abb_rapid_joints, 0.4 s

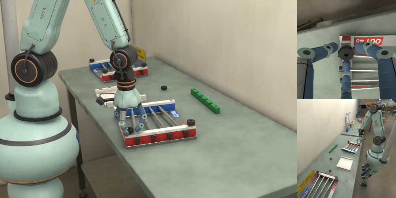R joints 37 15 140 7 22 -91, 247 -188 70, 0 0 -100, 68 74 0, 38, tips 0 -27 147, 23 14 147, -23 13 146. Torso joints 317. Base. Camera -149 -1251 623, 38 85 -37, 91 -42 -4
MoveAbsJ [36.8,14.8,140.1,7.1,21.6,-90.8], vmax, fine, tool0;
g_MoveTo 37.5;
Set_thumb [0.0,-26.8,146.8];
Set_index [23.1,13.5,146.5];
Set_middle [-23.3,13.1,146.2];
Set_torso [317.2];
Set_base [0.0,0.0,0.0];

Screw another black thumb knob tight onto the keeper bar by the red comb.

MoveAbsJ [36.7,14.7,140.2,6.7,21.4,-146.2], vmax, fine, tool0;
g_MoveTo 28.1;
Set_thumb [0.0,-20.8,146.8];
Set_index [19.1,10.5,146.5];
Set_middle [-19.3,11.0,146.2];
Set_base [-0.1,-0.2,0.0];
